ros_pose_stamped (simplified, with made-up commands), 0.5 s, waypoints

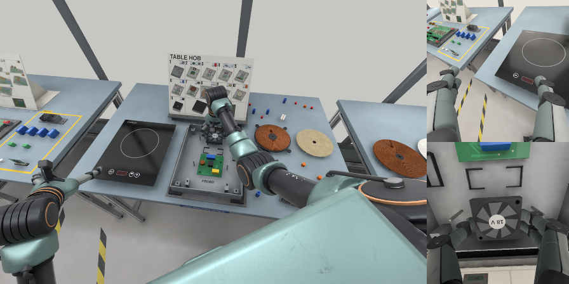R 610 -233 910, 1 1 -100, 50 87 1, 74, tips 0 -47 145, 12 44 147, -12 44 147. L 509 294 1067, 80 13 -59, -2 -97 -24, 126, tips 0 75 145, 12 -74 147, -12 -74 147. Base. Head -22 52. Camera 123 -28 1537, 57 -23 -79, -37 -93 0
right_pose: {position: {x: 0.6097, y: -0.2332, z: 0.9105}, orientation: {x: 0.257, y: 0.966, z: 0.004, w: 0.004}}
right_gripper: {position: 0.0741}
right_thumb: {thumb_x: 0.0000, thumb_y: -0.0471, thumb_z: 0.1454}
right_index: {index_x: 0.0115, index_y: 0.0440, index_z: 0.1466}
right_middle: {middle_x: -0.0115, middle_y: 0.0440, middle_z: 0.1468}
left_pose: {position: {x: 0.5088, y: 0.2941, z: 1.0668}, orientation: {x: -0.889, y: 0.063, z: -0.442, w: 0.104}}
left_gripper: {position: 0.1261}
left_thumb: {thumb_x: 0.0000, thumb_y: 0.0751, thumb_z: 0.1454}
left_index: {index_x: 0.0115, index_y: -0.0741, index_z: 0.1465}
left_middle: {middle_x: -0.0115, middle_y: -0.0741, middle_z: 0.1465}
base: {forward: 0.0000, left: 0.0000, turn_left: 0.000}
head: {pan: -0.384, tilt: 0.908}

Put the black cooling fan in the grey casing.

right_pose: {position: {x: 0.6098, y: -0.2331, z: 0.8914}, orientation: {x: 0.257, y: 0.966, z: 0.004, w: 0.004}}
right_gripper: {position: 0.0591}
right_thumb: {thumb_x: 0.0000, thumb_y: -0.0229, thumb_z: 0.1425}
right_index: {index_x: 0.0115, index_y: 0.0247, index_z: 0.1446}
right_middle: {middle_x: -0.0115, middle_y: 0.0249, middle_z: 0.1448}
left_pose: {position: {x: 0.5089, y: 0.2943, z: 1.0667}, orientation: {x: -0.889, y: 0.063, z: -0.442, w: 0.104}}
